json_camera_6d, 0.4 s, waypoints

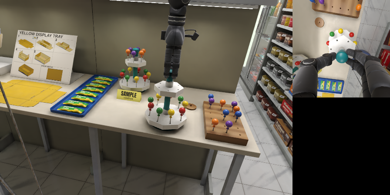R 97 -103 765, -5 88 47, -13 46 -88, 25, tips 0 -25 176, 15 23 178, -15 23 177. Base. Camera 464, 5 -88 -46
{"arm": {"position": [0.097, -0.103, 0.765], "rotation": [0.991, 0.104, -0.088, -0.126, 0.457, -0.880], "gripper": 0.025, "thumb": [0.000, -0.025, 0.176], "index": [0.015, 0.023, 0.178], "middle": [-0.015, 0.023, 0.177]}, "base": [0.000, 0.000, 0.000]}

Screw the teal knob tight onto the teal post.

{"arm": {"position": [0.099, -0.103, 0.766], "rotation": [0.621, 0.393, -0.678, -0.782, 0.254, -0.569], "gripper": 0.011, "thumb": [0.000, -0.013, 0.172], "index": [0.015, 0.013, 0.175], "middle": [-0.015, 0.014, 0.175]}, "base": [0.000, 0.000, 0.000]}
